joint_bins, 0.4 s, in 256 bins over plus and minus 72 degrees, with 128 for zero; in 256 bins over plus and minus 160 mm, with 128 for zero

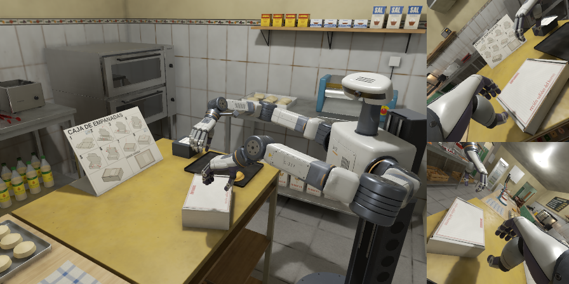R joints 99 55 -84 85 121 -52 -30, 635 -208 1052, 19 28 -94, 54 77 34, 50, tips 15 14 124, 21 79 125, 4 79 125, -13 80 122, -27 82 109. L joints 114 42 -100 97 93 -47 20, 616 87 1055, 16 -13 -98, -75 62 -21, 45, tips 15 -17 124, 21 -77 125, 4 -77 125, -12 -77 122, -27 -79 109. Torso joints 585. Base. Camera 764 963 1568, -13 -92 -38, -99 14 1

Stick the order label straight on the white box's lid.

128 128 128 128 128 128 128 130 128 128 128 128 128 128 128 128 128 128 128 128 128 128 128 128 132 128 130 127 127 129 121 128 128 128 128 128 128 128 128 128 128 128 128 128 128 128 128 128 128 126
